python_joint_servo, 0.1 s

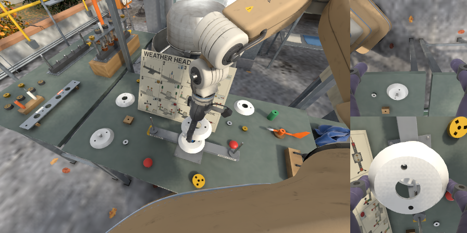R joints 117 24 -120 126 -62 10 58, 306 -197 169, -1 -1 -100, -64 77 0, 100, tips 0 -60 146, 0 57 147. L joints 140 59 -132 117 -82 22 11, 322 412 252, 0 0 -100, 63 78 0, 119, tips 0 68 146, 0 -68 147. Torso joints 600. Base. Camera 85 -25 600, 55 -22 -81, -37 -93 0
right.servo_j([2.041, 0.415, -2.094, 2.200, -1.074, 0.169, 1.014])
right.gripper.move(0.100)
right.move_thumb(0.000, -0.060, 0.146)
right.move_index(0.000, 0.057, 0.147)
left.servo_j([2.448, 1.036, -2.307, 2.037, -1.431, 0.379, 0.194])
left.gripper.move(0.119)
left.move_thumb(0.000, 0.068, 0.146)
left.move_index(0.000, -0.068, 0.147)
torso.move(0.600)
base.move(0.000, 0.000, 0.000)

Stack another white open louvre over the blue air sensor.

right.servo_j([2.014, 0.387, -2.087, 2.196, -1.065, 0.144, 1.036])
right.gripper.move(0.085)
right.move_thumb(0.000, -0.051, 0.148)
right.move_index(0.000, 0.042, 0.148)
left.gripper.move(0.118)
